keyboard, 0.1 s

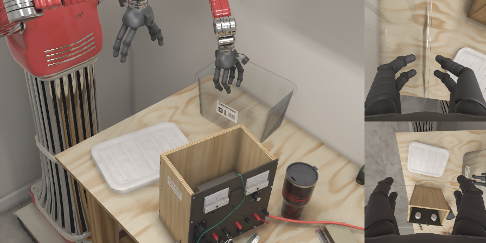R -97 911 1377, 0 100 0, 75 0 67, 126, tips 18 -74 147, 18 74 147, -18 74 147, -18 -74 147. L 224 1176 1545, 16 98 -14, -65 0 -76, 40, tips 18 28 147, 18 -28 147, -18 -28 147, -18 28 146. Camera 2309, 3 66 75, 100 -4 0

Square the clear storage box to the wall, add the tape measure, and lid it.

L> d1 f4 x8 thumb 0 -4 -1 index 0 6 -2 middle 0 6 -2 ring 0 -6 -1
